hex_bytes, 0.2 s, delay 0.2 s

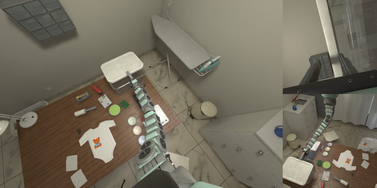R -127 777 505, -52 6 85, 3 100 -5, 52. Base. Head -31 69. Camera 1833, 0 93 36, 100 0 0

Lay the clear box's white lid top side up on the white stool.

7FE8508206BA80F80B871800800800800800
